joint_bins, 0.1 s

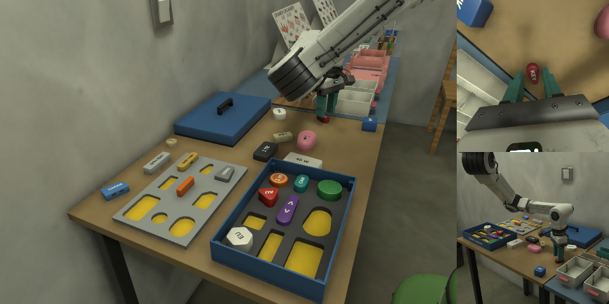R joints -28 49 104 112 -47 -95 -57, 571 -233 39, 0 0 -100, 49 87 0, 39. Torso joints 533. Base. Camera 391 769 488, 42 -74 -52, -89 -46 -5

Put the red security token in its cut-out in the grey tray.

129 129 130 126 128 131 127 52 128 128 128 128
